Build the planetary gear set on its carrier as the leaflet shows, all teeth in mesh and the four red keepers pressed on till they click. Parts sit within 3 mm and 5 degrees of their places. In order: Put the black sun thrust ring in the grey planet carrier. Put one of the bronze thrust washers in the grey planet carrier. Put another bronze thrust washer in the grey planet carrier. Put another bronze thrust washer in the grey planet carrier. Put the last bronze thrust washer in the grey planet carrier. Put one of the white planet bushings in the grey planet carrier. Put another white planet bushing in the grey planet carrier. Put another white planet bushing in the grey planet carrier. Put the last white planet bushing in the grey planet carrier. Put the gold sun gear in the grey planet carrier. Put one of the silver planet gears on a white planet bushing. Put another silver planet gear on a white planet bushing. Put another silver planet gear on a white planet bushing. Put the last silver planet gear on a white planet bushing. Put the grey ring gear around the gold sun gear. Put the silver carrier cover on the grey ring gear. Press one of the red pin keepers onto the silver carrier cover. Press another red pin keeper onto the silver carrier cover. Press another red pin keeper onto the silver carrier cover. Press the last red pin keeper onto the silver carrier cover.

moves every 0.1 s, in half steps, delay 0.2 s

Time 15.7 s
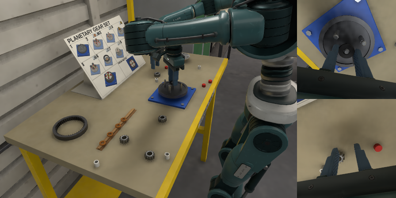C533 R508635529500600500555500583033e578563550 L525626471500600500467500594033e496552405

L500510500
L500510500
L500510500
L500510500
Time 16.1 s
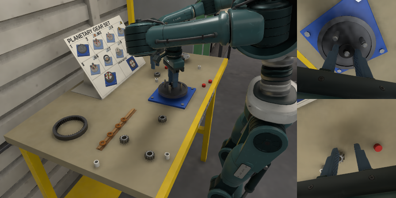C533 R508635529500600500555500583033e578563550 L525629471500600500467500594033e497554405

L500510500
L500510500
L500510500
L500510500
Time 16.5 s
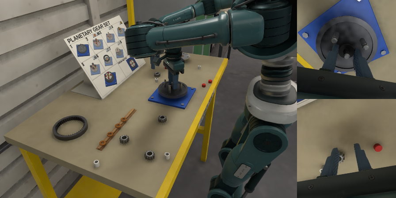C533 R508635529500600500555500583033e578563550 L525631471500600500467500594033e497555405

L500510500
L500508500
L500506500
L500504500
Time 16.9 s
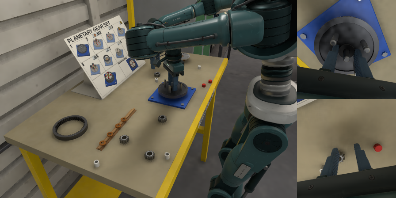C533 R508635529500600500555500583033e578563550 L525633471500600500467500594033e497556405

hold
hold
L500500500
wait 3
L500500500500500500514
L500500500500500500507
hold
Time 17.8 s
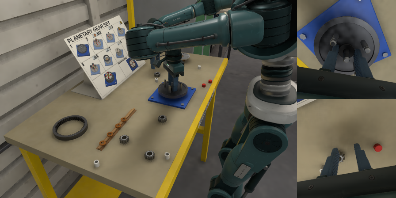C533 R508635529500600500555500583033e578563550 L525633471500600500467500594033e497556405

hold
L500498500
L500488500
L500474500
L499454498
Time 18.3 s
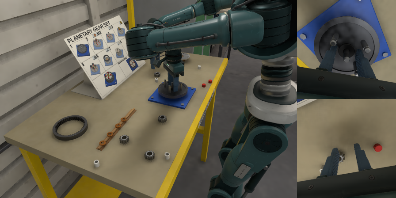C533 R508635529500600500555500583033e578563550 L525632472500600500467500594040e497556405

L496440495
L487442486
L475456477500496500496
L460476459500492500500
